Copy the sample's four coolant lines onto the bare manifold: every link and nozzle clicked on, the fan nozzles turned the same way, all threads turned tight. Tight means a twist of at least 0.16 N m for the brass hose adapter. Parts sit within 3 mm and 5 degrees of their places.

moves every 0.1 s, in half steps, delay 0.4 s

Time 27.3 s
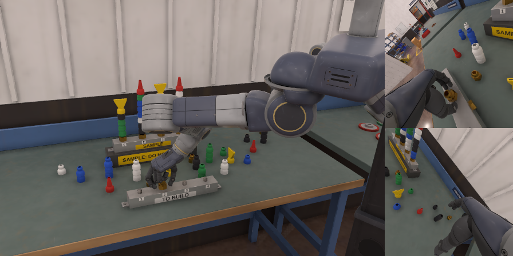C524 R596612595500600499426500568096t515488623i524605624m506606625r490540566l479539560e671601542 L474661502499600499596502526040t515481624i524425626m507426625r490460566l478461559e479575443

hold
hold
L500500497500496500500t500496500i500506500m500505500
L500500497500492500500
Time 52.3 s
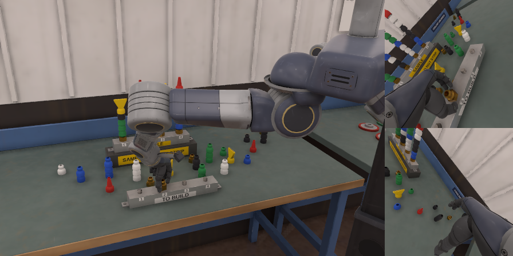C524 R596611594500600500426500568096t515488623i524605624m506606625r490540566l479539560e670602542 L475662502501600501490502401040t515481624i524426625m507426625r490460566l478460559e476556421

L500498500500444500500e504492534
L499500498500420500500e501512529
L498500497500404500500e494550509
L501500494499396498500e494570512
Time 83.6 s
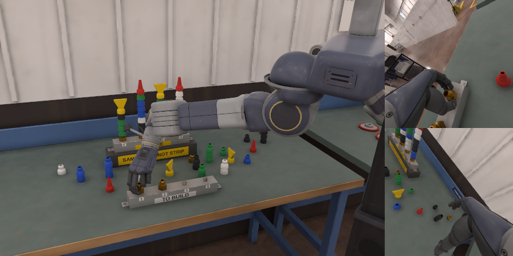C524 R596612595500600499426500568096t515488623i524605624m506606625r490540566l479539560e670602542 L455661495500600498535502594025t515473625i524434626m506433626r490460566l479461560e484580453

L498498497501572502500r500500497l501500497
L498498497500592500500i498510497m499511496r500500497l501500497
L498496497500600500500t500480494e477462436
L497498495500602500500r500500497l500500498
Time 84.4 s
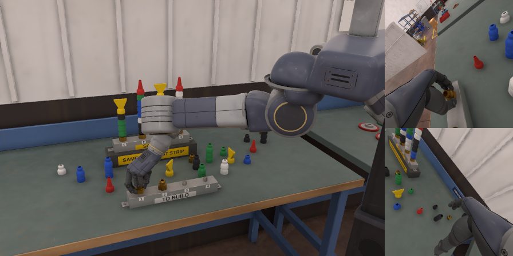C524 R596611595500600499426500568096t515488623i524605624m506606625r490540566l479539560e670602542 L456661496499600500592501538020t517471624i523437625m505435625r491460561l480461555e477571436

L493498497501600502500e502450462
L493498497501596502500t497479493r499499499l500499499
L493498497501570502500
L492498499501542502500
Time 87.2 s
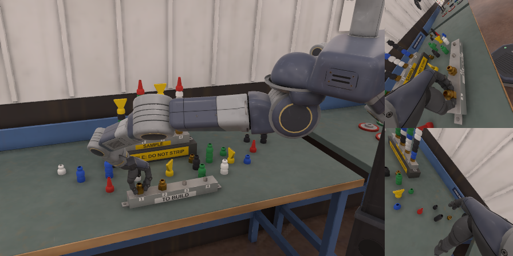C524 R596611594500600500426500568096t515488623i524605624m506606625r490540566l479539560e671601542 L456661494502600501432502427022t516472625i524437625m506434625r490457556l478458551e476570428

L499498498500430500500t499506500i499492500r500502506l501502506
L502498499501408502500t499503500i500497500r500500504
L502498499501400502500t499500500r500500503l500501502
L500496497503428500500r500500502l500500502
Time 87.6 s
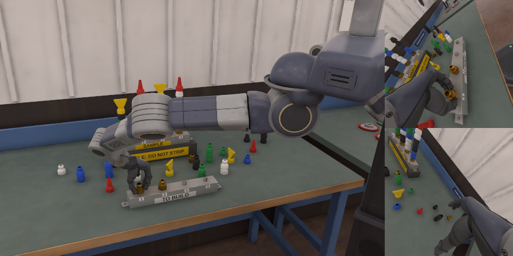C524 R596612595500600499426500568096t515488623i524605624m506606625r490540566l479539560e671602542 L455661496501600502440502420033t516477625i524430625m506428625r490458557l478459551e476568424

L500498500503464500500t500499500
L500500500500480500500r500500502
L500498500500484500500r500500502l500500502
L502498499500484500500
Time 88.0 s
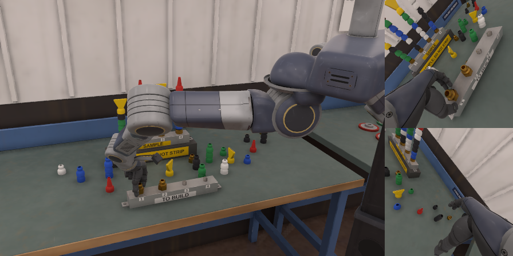C524 R596611594500600500426500568096t515488623i524605624m506606625r490540566l479539560e671602542 L456661495500600501502501400041t515481624i524425625m506426625r490459562l478461556e476558416

L502500499500484500500r500500502
L502498499500484500500l501500501
L503498500500484500500
L500500500501484502500
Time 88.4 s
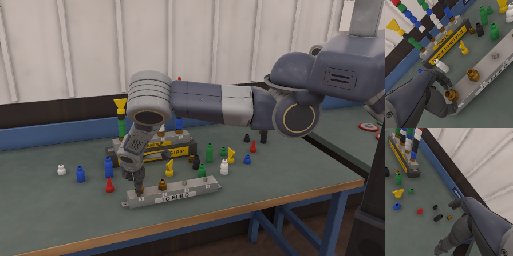C524 R596612595500600499426500568096t515488623i524605624m506606625r490540566l479539560e671602542 L455661495500600502519502402040t515481624i524425625m506426625r490459564l478461558e476554418

L499500498501484502500
L502498499500484500500
L502496499500484500500
L502498499500484500500e501494512
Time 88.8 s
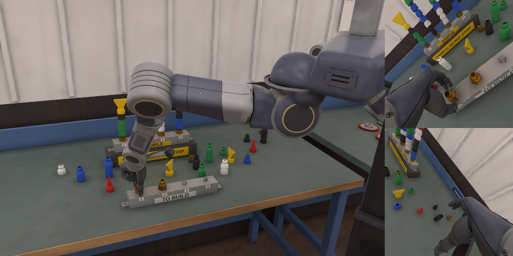C524 R596611595500600499426500568096t515488623i524605624m506606625r490540566l479539560e671602542 L455661496500600502531502405040t515481624i524425625m506426625r490459566l479461559e476551421

L500498500500466500500
L499500498500426500500e498512511
L500502497500398500500
L504502495500390497500e495548528
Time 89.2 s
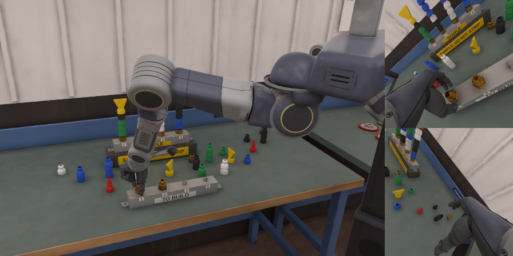C524 R596611595500600499426500568096t515488623i524605624m506606625r490540566l479539560e671601542 L455661496499600502543502410040t515481624i524425625m506426625r490459566l479461559e477548425

L503498498502390499500e496566530
L502500499500388500500e500592532
L500500497500386500500
L500500497500384500500
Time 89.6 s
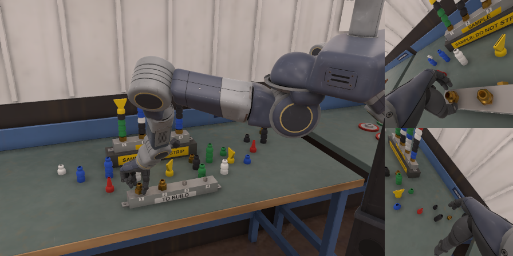C524 R596611594500600500426500568096t515488623i524605624m506606625r490540566l479539560e671602542 L455661495499600501586502448041t515482624i524426625m506426625r490459566l479461559e476554428

L502500499500390500500e523552577
L503500498501404502500
L502498496501428502500
L500500497500464500500
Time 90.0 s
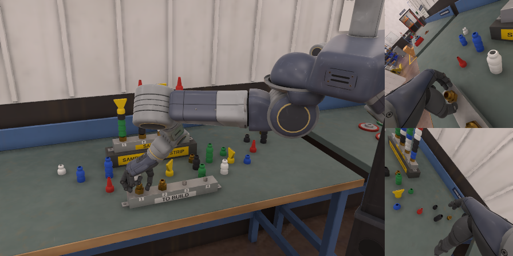C524 R596611595500600499426500568096t515488623i524605624m506606625r490540566l479539560e671602542 L455661495499600500595501530040t515481624i524426625m506426625r490459566l479461559e477571439

hold
hold
hold
hold
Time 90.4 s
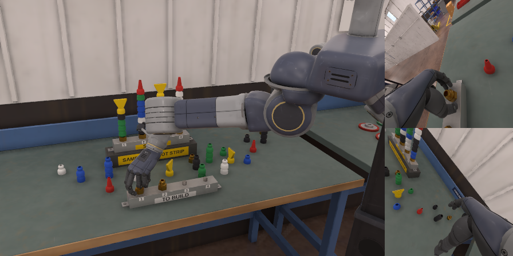C524 R596612595500600499426500568096t515488623i524605624m506606625r490540566l479539560e671602542 L456661495499600499559501581040t515481624i524426625m506426625r490459566l479461559e481578448

L500498497500492500500t500497500i500502500m500502500
L500498497500484500500t500495500i500505500m500505500
Lt500495500
Lt500495500i500505500m500505500
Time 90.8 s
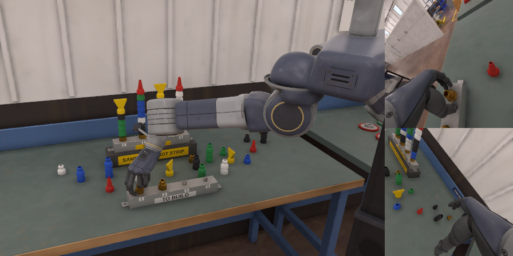C524 R596611595500600499426500568096t515488623i524605624m506606625r490540566l479539560e671602542 L455661495499600499558502582040t515481624i524426625m506426625r490459566l479461559e481578448

Lt500496500i500505500m500505500
Lt500496500i500505500m500505500
Lt500496500i500505500m499500500
L500500497500502500500t500499500i500501500m500501500
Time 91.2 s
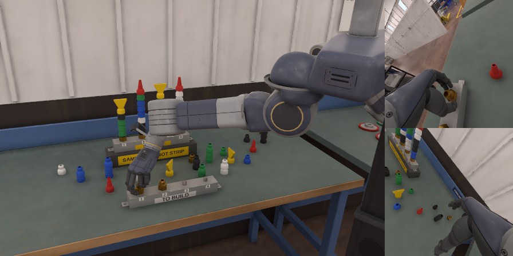C524 R596612595500600499426500568096t515488623i524605624m506606625r490540566l479539560e671601542 L455661495500600498552502585031t515476624i524430625m506430625r490459566l479461559e482579450

L500500497500522500500t500492498i499503499m500504498r500500499l500500499e494488492
L499500498501550502500t501484495i499507498m500509497r500500497l500500497
L499498498501578502500t502478493i499510497m500511496e479468453
L499498496500598500500r500500497
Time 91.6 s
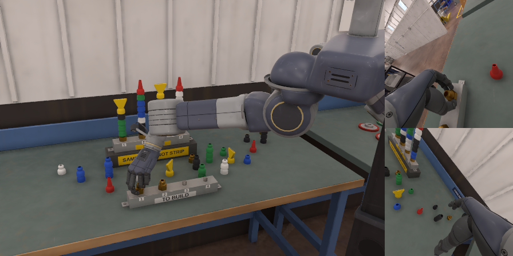C524 R596611595500600499426500568096t515488623i524605624m506606625r490540566l479539560e671601542 L455661495499600498553502585025t515474625i524434626m506432626r490459566l479461559e482579449

L498498497500606500500m500511496r500500497l501500498e479456429
L498498497500608500500t499480494l501499498
L496498498500610500500r499500497l501499498
L495498496501610502500t498479493r499500497l500500498e497460419
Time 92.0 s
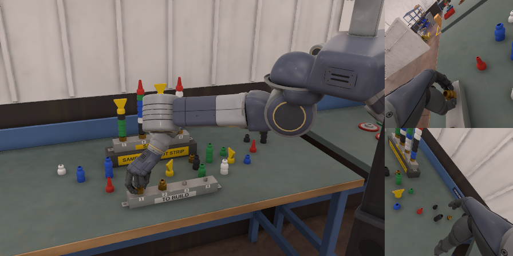C524 R596612595500600499426500568096t515488623i524605624m506606625r490540566l479539560e671602542 L455662495499600499589501545020t517471624i524438625m506435625r491459563l479461557e478572440

L495498496501608502500
L495498496500602503500t498479493m499509497r500499497l500500498e503450466
L493498497501572502500
L493498497501540502500
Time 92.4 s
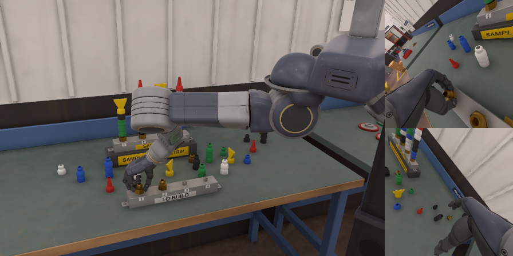C524 R596611595500600499426500568096t515488623i524605624m506606625r490540566l479539560e671602542 L456662496499600501593501464020t517472624i524438624m506436625r490459560l479460554e475563422

L492498499501526502500t497480493r500499499l500499499
L492498499501524502500
L492498499501522502500
L493498500500522500500r500499499l500499499
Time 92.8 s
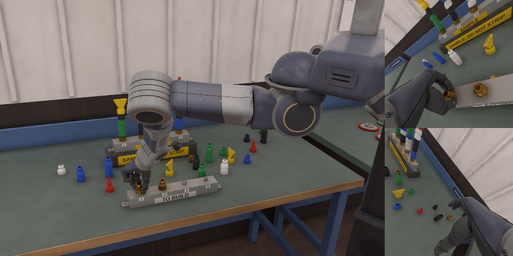C524 R596612595500600499426500568096t515488623i524605624m506606625r490540566l479539560e671601542 L456662495500600501560501420020t517471624i524438625m506435625r490459557l479460552e476555419

L491498501500522500500
L491496501501522502500
L491496501502522503500e501498504
L492498503501542502500t496480493e498512501
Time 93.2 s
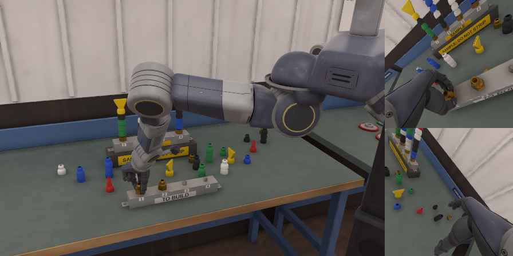C524 R596611595500600499426500568096t515488623i524605624m506606625r490540566l479539560e671601542 L457662495500600501544501410019t517471624i524438625m505435625r490458557l478459551e476551422

L492496503501576502500e495532493
L492496503500600503500e493562493
Re498502501 L492498503498608501500e495586503
L491498501500596500500e501592522
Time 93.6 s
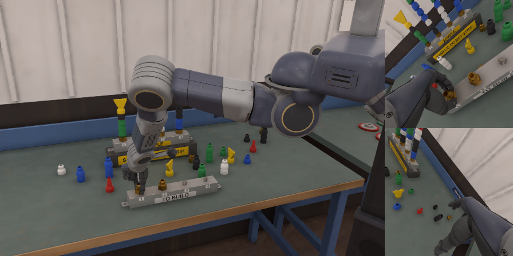C524 R596611595500600500426500568096t515488623i524605624m506606625r490540566l479539560e671602542 L457662495500600502522502402020t517472624i524439624m505436625r490457556l478458551e476550423

L491498501500574500500t495479494i499504499e504568541
L492498503501546502500e503540542
L493498505501520502500
hold
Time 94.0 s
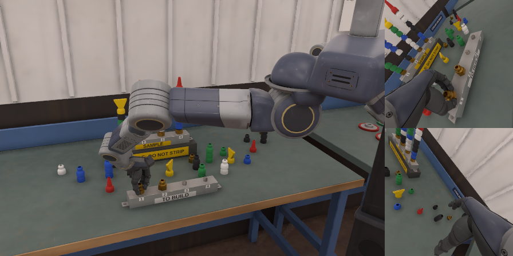C524 R596611594500600500426500568096t515488623i524605624m506606625r490540566l479539560e670602542 L457662495502600502448502414020t517472624i524438624m505436625r490457556l478458551e476566424

Lt494480493i499507498m501510496
hold
Lt497490497i499503499m500506498
Lt501500500i499500500m499501500
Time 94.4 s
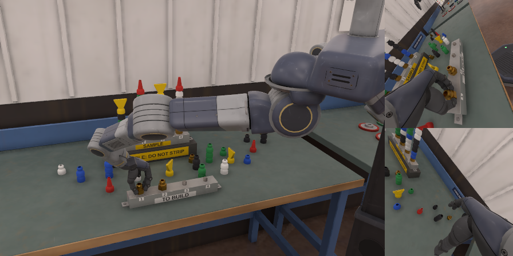C524 R596611595500600499426500568096t515488623i524605624m506606625r490540566l479539560e670602542 L456661494502600501431502428020t517471624i524437625m506435625r490457556l478458551e476571428

L495498506501496502500t501502500i500498500m499499500
L495498506501494502500t501502500i500497500m499498500
L496500505501492502500t499503500i500496500m499496500
L497498502501488502500t499507500i499492500m500492500r500501502l500501501
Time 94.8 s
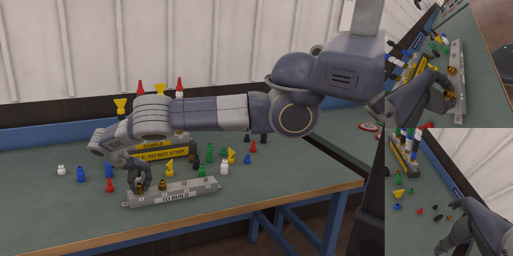C524 R596611594500600500426500568096t515488623i524605624m506606625r490540566l479539560e670602542 L456661494502600501431502428021t516472624i524437625m506434625r490457556l478458551e476571428

L498498501501472502500t498508500i499491500r500503503l501503503
L500498500500444500500t498506500m501496500r500502506l500501504
L500498497502418499500t499502500i500497500r500501504l500501503
L500498497503400500500r500500503l500499504
